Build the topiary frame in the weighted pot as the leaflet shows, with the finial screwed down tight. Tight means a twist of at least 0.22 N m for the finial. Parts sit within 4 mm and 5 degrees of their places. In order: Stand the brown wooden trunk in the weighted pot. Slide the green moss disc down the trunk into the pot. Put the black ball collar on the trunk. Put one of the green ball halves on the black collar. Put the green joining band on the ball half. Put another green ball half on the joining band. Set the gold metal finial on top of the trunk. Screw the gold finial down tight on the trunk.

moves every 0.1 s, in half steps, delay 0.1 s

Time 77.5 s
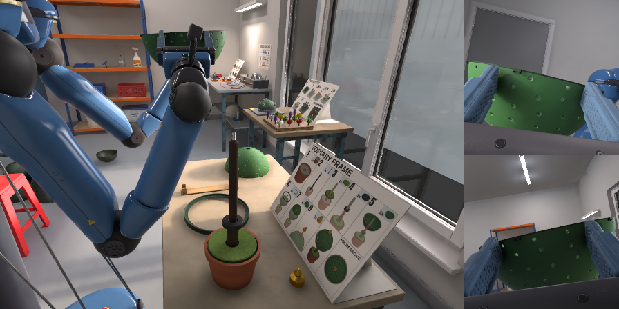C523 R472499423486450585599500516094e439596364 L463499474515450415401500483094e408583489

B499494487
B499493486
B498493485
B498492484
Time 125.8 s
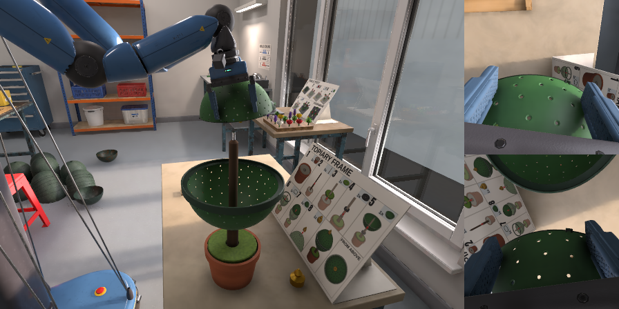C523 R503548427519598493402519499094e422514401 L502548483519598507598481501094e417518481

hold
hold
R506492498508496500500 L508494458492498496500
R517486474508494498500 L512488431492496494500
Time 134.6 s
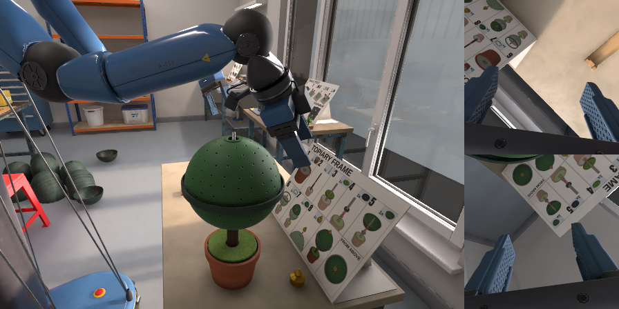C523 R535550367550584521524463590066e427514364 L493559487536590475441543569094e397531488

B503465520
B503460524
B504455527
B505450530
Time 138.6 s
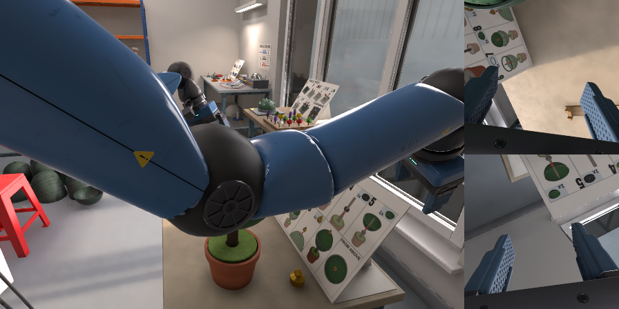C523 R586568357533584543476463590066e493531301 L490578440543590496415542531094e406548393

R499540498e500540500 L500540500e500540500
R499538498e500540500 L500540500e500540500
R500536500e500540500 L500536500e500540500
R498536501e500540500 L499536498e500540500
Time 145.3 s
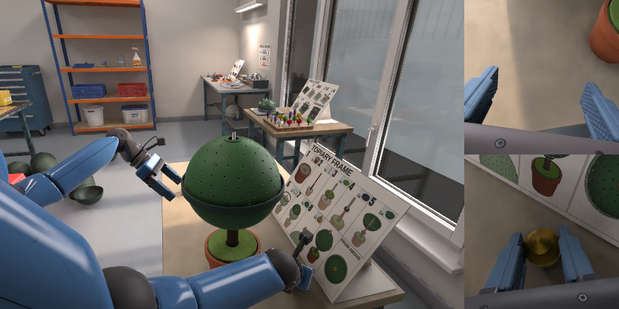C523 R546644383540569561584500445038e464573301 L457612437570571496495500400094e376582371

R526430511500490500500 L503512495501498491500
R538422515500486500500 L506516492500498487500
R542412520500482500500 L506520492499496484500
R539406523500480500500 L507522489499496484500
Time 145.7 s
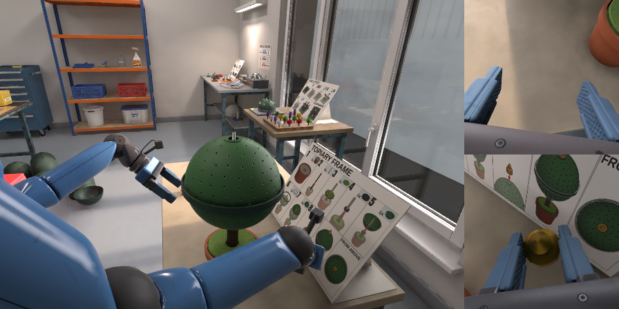C523 R551629385536569563587500451038e467572302 L458614436575566497496500400079e374582368

R533402525500480500500 L507520489501498483500
R525400526500480500500 L507518487500496481500
R517398526500480500500 L507518489499496484500
R508394527502480499500 L505520490499496484500
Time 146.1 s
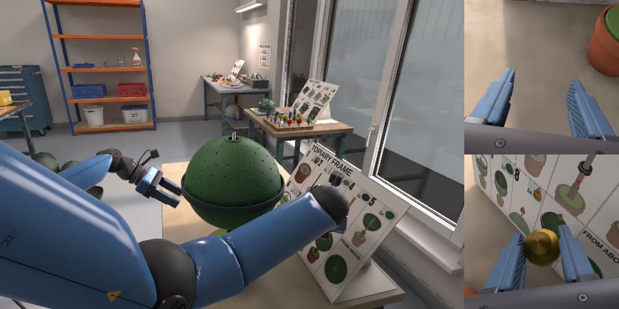C523 R558607391525569568594500465038e477565306 L459619434583555499499500400060e372582364

R500394527500482500500 L505520490499496484500
R494400527500484500500 L503518491498494486500
R491416524501488502500 L502514493499494490500
R489434518499492503500 L502512493500496492500
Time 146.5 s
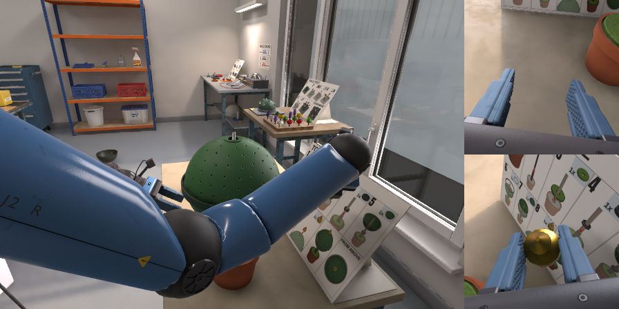C523 R559584397516569571598499479038e484558311 L461623432589545502503499400060e371582362

R492464509
hold
R500500500
L500500500
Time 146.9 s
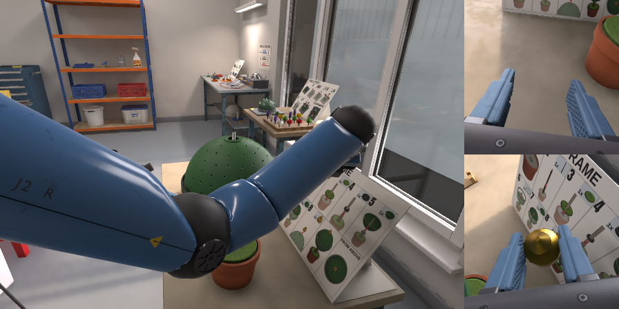C523 R557576399513569571598500482038e486555313 L461625431591542503504499400060e370582361

R500496500 L500498500
R500488500e500490500 L500488500e500490500
R500472500e500474500 L500474500e500474500
R499460498e500462500 L498462501e500462500
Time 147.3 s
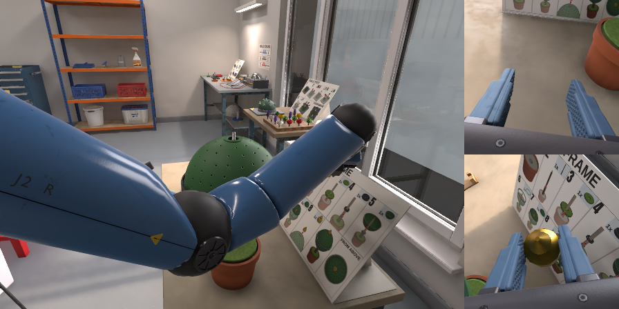C523 R558574399513569571598500482038e486554313 L461623431591542503504498400060e370582361

R497458499e500460500 L498458501e500458500
R499466498e499464498 L499466498e500462500
R500482500e500480500 L500482500e500478500
L500494500
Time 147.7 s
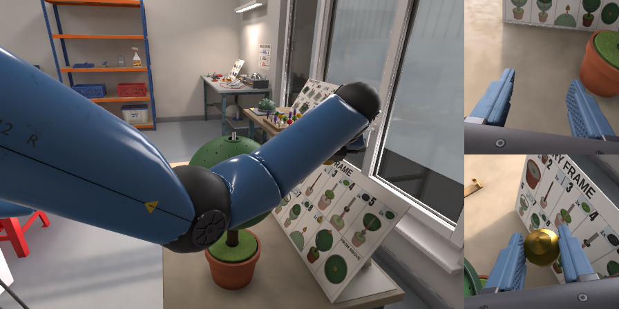C523 R557566399513569571598500482038e486545313 L461615431591542503504499400060e370573361

hold
hold
hold
hold
B494499493
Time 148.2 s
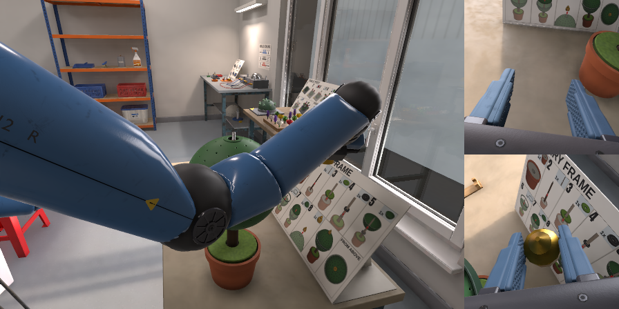C523 R558566399513569571598500482038e486545313 L461615431591542503504499400060e370572361

L500500500 B480496477
B466493461
B457491451
B456491450
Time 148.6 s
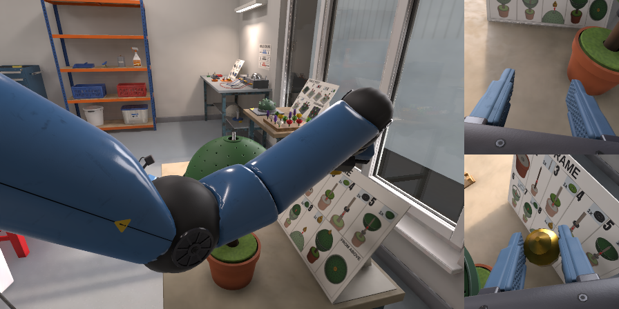C523 R558567384517570569597501476038e481545301 L464616421590543497498498400060e368572356

B464492459
B480496476
hold
hold
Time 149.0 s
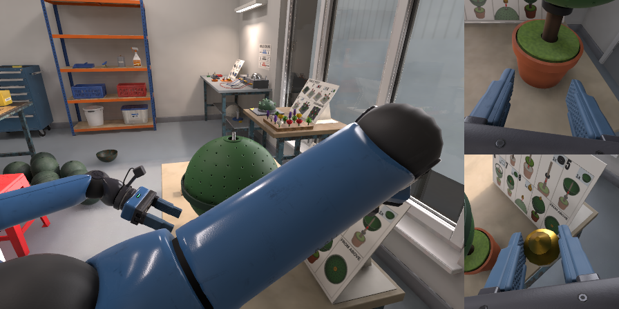C523 R552564347526568568593500464038e467545278 L463613397590542487486500401060e362572347

L509508510498500501500
hold
L493490490
hold
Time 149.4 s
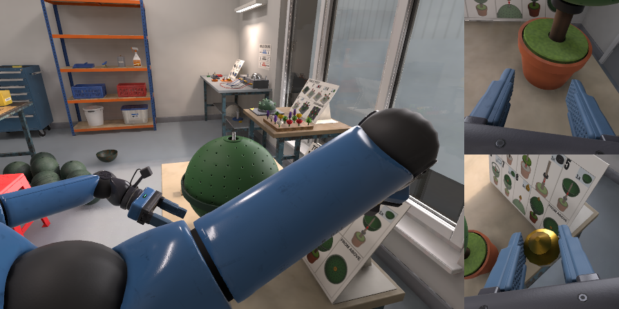C523 R555567352525570567593501464038e468545279 L466616401590542486486498401060e363572348

hold
hold
hold
hold
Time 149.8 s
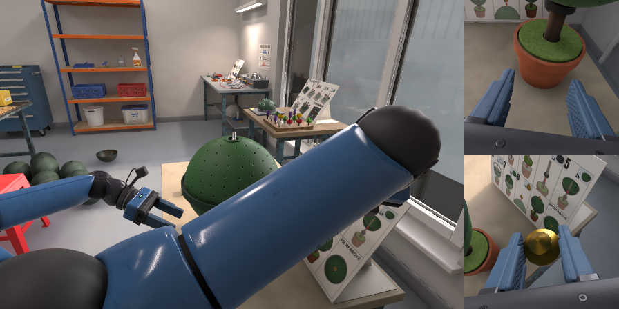C523 R553565350526569567593500464038e468545279 L464615399590542486486498401060e362572347

R480486509502496499500 L511494494500500494500
R457472522501494497500 L522490491502500487500
R438468536501492497500 L537490490502500480500
R426468544500490500500 L546490494501498477500
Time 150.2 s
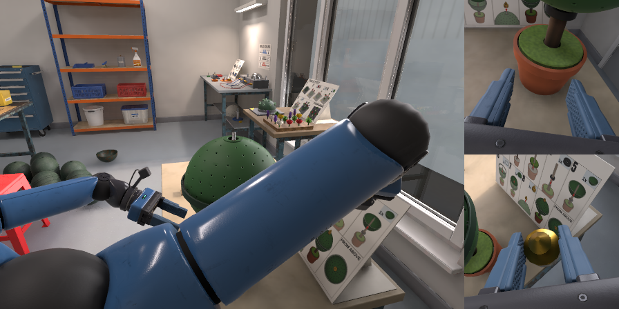C523 R550563353525569568594500466038e466546280 L468614398592538487486500401060e363572348

R423466547501490502500 L548490493499498477500
R424464545501490502500 L543492491499496477500
R423460541500490500500 L535498485498494480500
R422460539500490500500 L530500482498494482500
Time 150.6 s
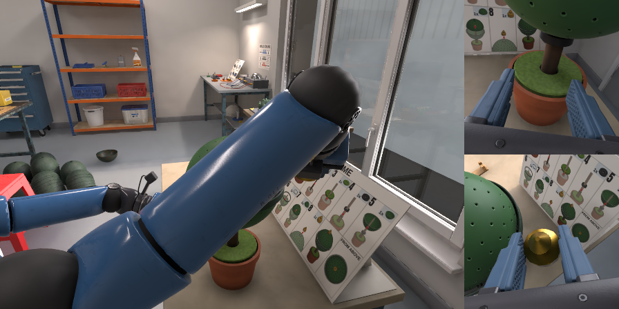C523 R533556363520569570596500473038e460550284 L478612397597521488488502401060e366573352

R420458538500490500500 L526504481498494486500
R420460538500492500500 L524508482498494488500
R420464538501492502500 L526512483499492490500
R422470537503492501500 L527516485498490492500
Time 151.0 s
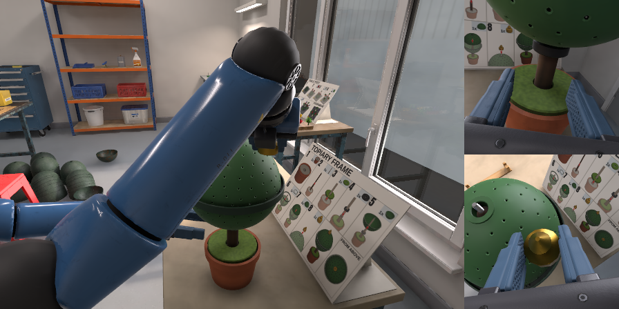C523 R515547371515569571598499479038e454551289 L484613393599509493493501400060e369573354

R432480532502494499500 L526516488497490497500
R447490525500494500500 L525512492497492499500
R471494513 L515506495500496500500
hold
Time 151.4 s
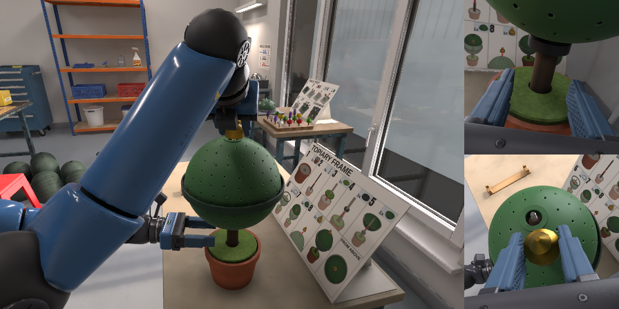C523 R500542379512568572599500484038e449552293 L490617390600505500500500400060e373572356

hold
hold
hold
hold
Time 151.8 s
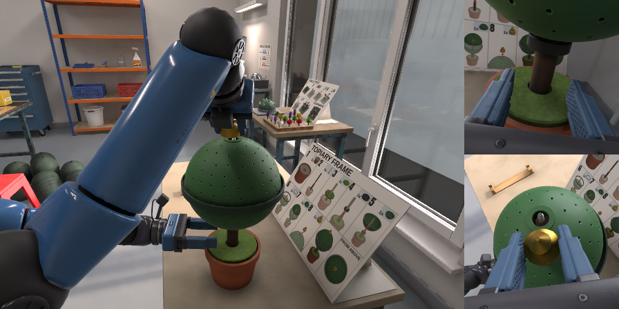C523 R499542379511568572599500485038e449552293 L491617390600506500500500400060e373572356

R499498496
L499498498
hold
hold
hold
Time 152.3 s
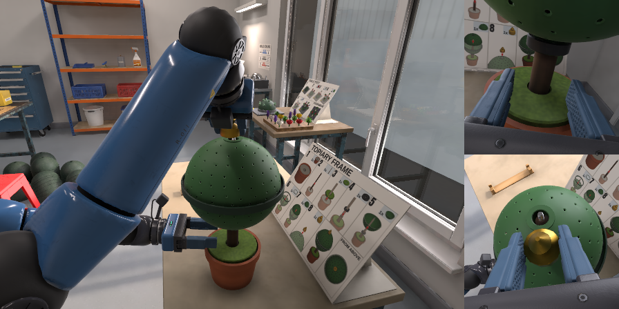C523 R499542379511568572599500485038e449552293 L491617390600506500500500400060e373572355

R501500516 L516498499
R504500534 L532498501
R506500540 L538500501499500498500
R506502540 L537502499
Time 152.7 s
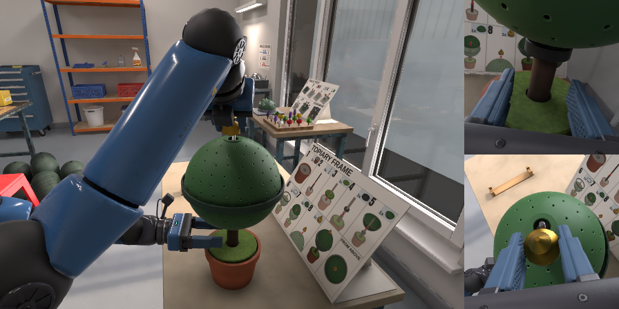C523 R500542383511568572599500485038e449551295 L495617390600505500500500400060e376572357

R506502540 L537500499
R504502534 L535498499500500500460
R500504521 L521498500500500500460
R497510505 L506498498500500500460
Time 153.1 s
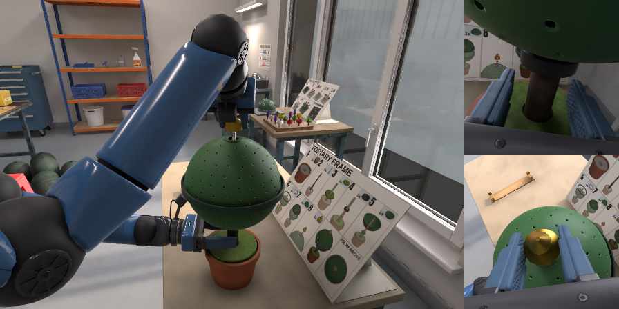C523 R501543392511569572599500485038e450547299 L504617390600505500500500400060e384570360

R499512498 L499498498500500500460
R499512498 L497498499500500500460
R499514498 L498500501500500500470
R499514498
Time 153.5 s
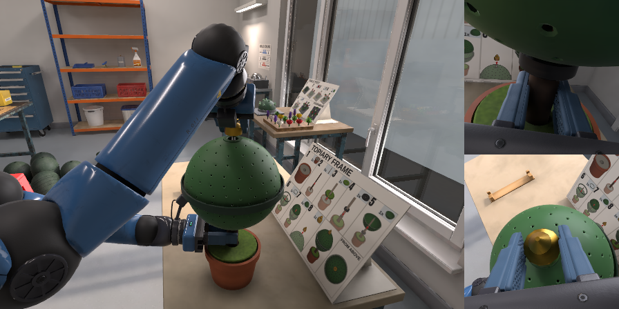C523 R501546392511568572599500485038e449548299 L504617389600504500500500400030e384570360

hold
R500500500
hold
hold
hold
R500500500500500500516
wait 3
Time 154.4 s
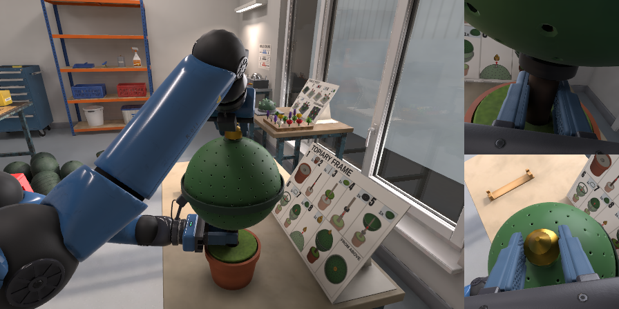C523 R501547392511568572599500485038e449548298 L504617389600505500500500400029e385570360

hold
R498500501
R498500501496500501500
R498500501482500504500
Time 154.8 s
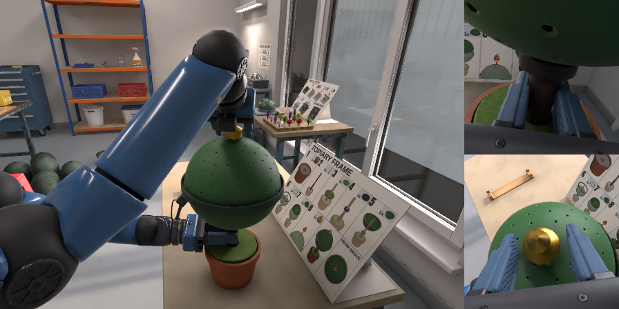C523 R501548392511568572599500485054e449549298 L504617389600505500500500400029e385570360

R500500500466500504500
R500500500459500504500
R499502498458500507500
R499504496458502507500
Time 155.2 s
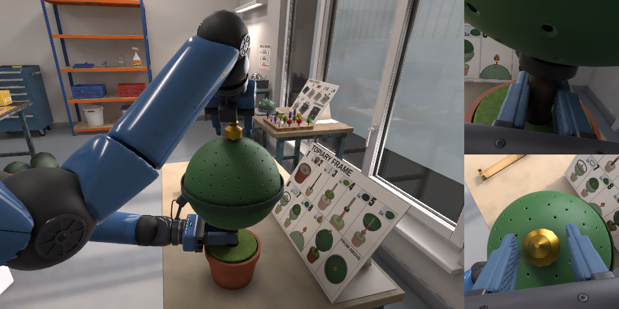C523 R501548392509582556599500485054e452540306 L504617389600504500500500400029e385570360

R498502494458502505500
R498502494458500505500
R498502494458500507500
R498504494460500506500
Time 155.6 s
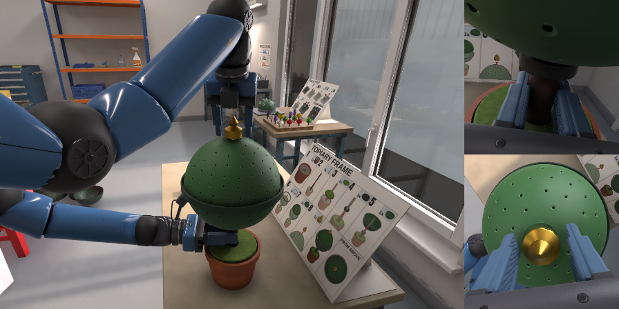C523 R501549391504596526599500484054e455525317 L504617389600504500500500400029e385570360

R501504496464498505496
R499502496475460501500
R497498497491414499500
R499500498499392498500
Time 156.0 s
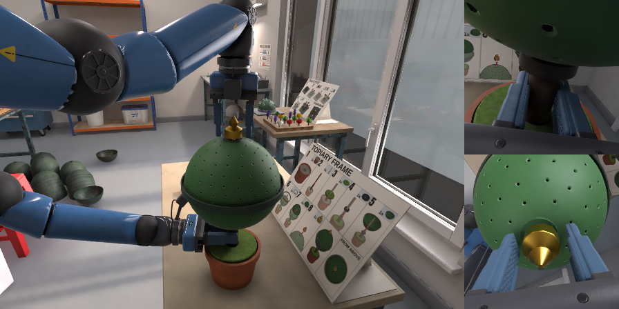C523 R501550390500600501600500497054e457508324 L504617389600504500500500400029e385570360

R500500500500386500500
R500500500500386500500
R500498500500386500500
R500500500500386500500
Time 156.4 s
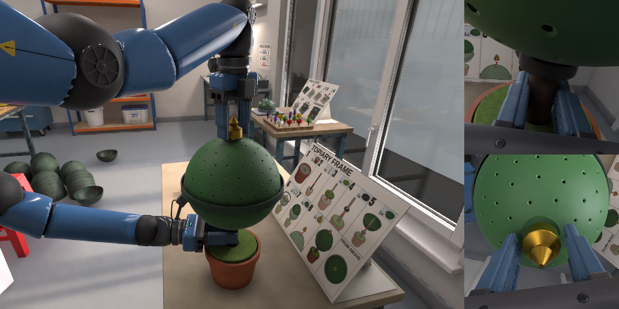C523 R501550389500600500568500573050e457508325 L504617389600504500500500400029e385570360

R500500500500386500500
R498500501500386500500
R498498501500386500500
R500498500500386500500
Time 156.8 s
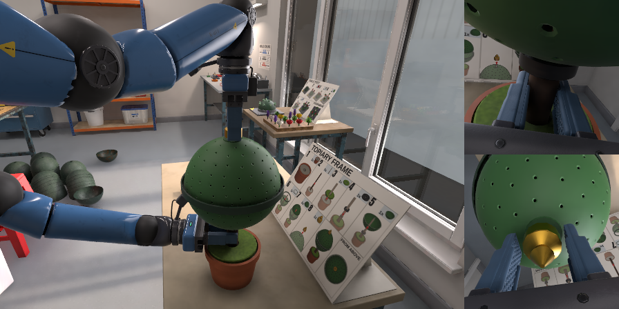C523 R501550389500600500487500599050e457508325 L504617389600504500500500400029e385570360

R500500500500386500500
R500500500500386500500
R500500500500386500500
R500498500500388500500
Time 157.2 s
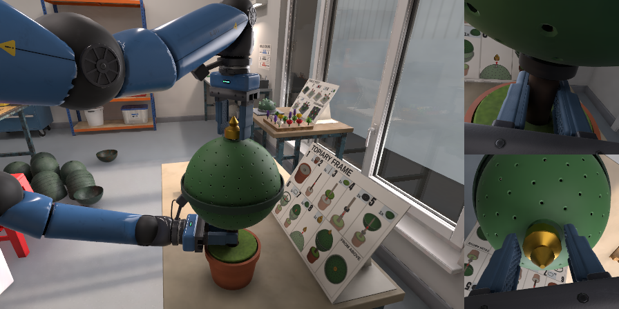C523 R501550390500600500415499553050e457507325 L504617389600504500500500400029e385570360

R497500499499386498500
R497500499499386498500
R500500500500386500500
R500498500500386500500
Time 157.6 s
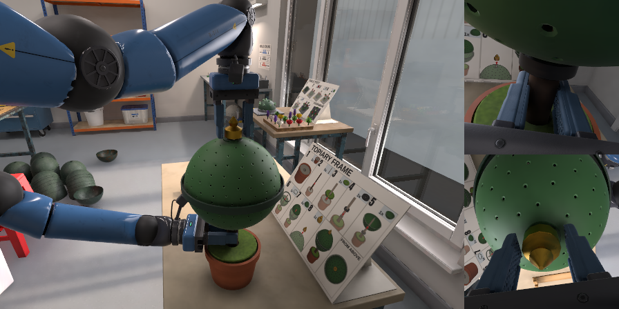C523 R501550389500600500405500469050e457508325 L504617389600504500500500400029e385570360

R500500500500386500500
R500500500500386500500
R500498500500386500500
R498498501500386500500
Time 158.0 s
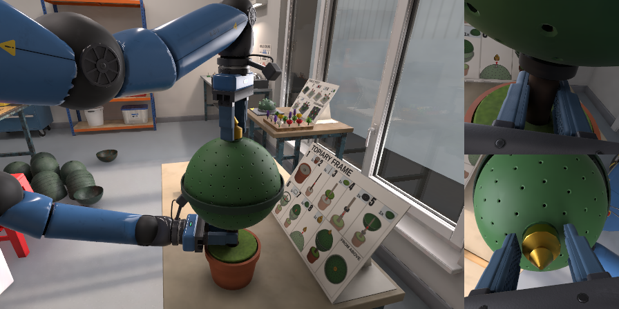C523 R501550389500600500464500407050e457507325 L504617389600504500500500400029e385570360

R498500501500390500460
R500500500500426500460
R500500500500470500460
R500498500500494500460
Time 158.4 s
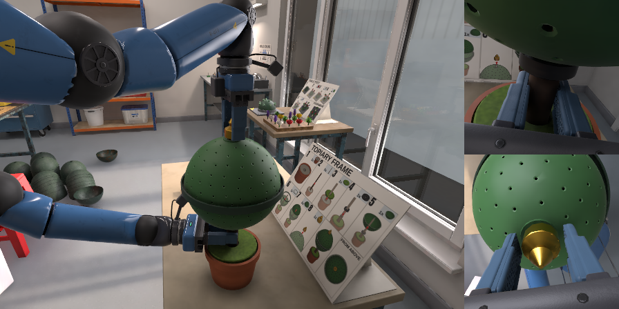C523 R501550389500600500537500407042e457507325 L504617389600504500500500400029e385570360

R500498500500500500490
R500500500500502500490
R500500500500502500490
hold
hold
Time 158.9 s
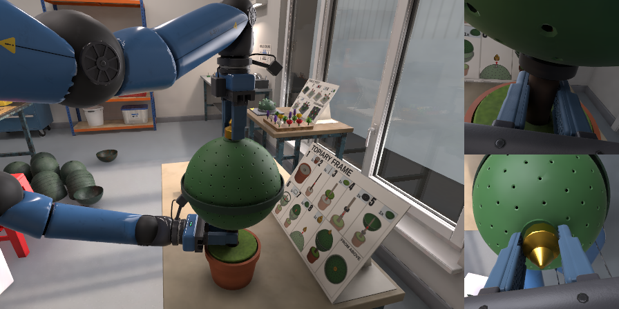C523 R501550390500600500539500408038e457507325 L504617389600505500500500400029e385570360

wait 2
R500500500500548500500
R500500500499598498500
R500500500499612498500
R500500500500612500500
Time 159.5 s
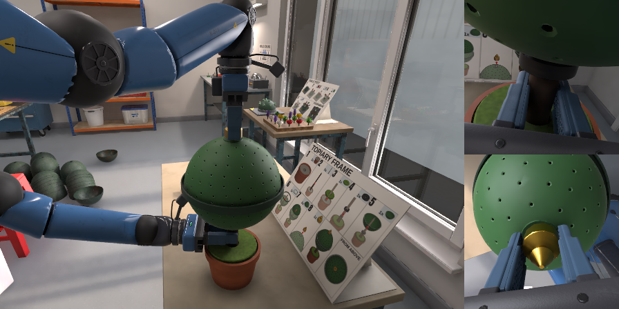C523 R501550390500600500492500400038e457507325 L504617389600504500500500400029e385570361

R499500498500614500500
R499500498500616500500
R498500501500614500500
R500500500500614500500
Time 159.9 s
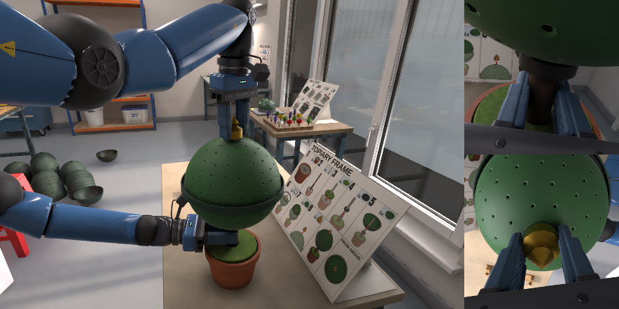C523 R501550389500600500418500442038e457508325 L504617389600505500500500400029e385570360

R500500500500614500500
R500500500500614500500
R500500500500614500500
R500500500500614500500
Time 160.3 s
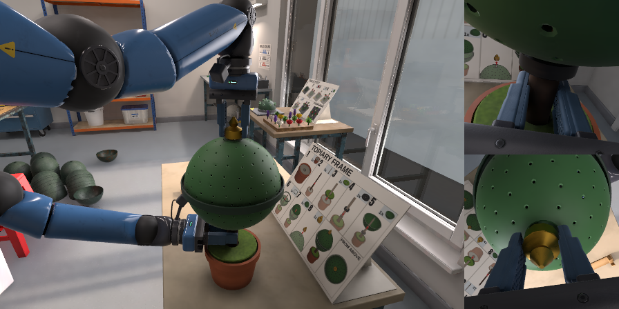C523 R501550389500600500403500526038e457508325 L504617389600505500500500400029e385570360

R500500500500614500500
R500500500500614500500
R500500500500616500500
R500500500500616500500
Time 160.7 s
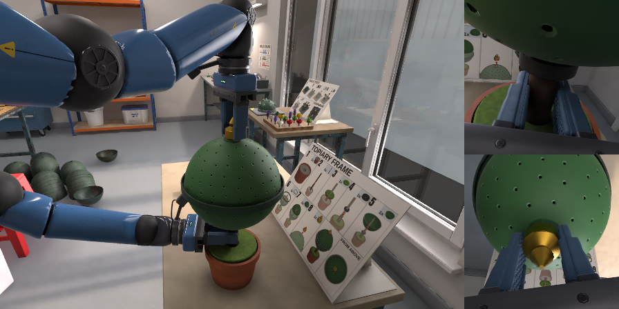C523 R501550389500600500458500591038e457508325 L504617389600505500500500400029e385570360

R500500500500614500500
R500500500500614500500
R500500500500614500500
R500500500500614500500
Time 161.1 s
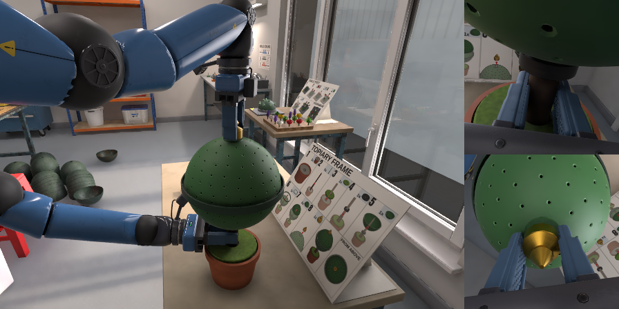C523 R501550389500600500543500590038e457507325 L504617389600505500500500400029e385570360

R498500501500614500500
R498500501500614500500
R500500500500614500500
R500500500502606499514
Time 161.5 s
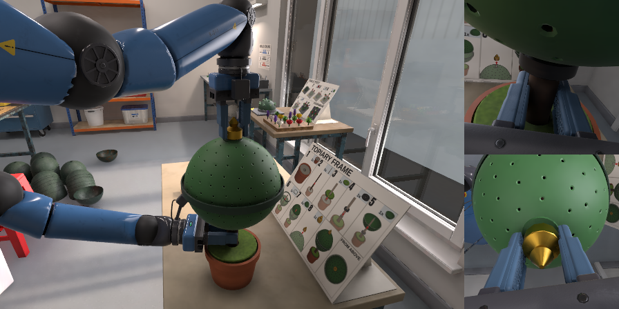C523 R501550390500600500597500524038e457507325 L504617389600505500500500400029e385570360

R500500500502566499510
R500500500500522500500
hold
hold
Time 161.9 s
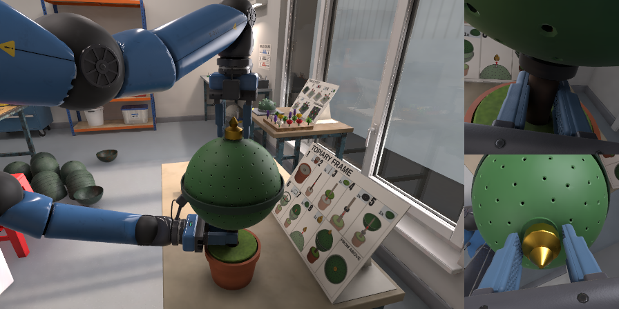C523 R501550389500600500599500484050e457508325 L504617389600505500500500400029e385570361

hold
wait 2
R500500500500452500500
R500500500500402500500
R498498501500388500500
